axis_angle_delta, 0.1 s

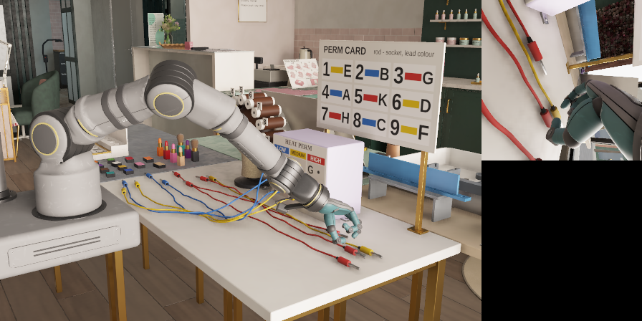R 585 -301 27, 11 -47 -87, 99 0 13, 11, tips 15 22 90, 15 56 91, 6 36 62. Base. Camera -204 -1055 486, 53 81 -25, 83 -55 0

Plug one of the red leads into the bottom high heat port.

position: -0.1 0.1 -2.2; rotation: -0.07 0.90 -0.43 1.0; gripper: 1.1; thumb: 0.0 0.0 0.0; index: 0.0 0.0 0.0; middle: 0.0 0.0 0.0
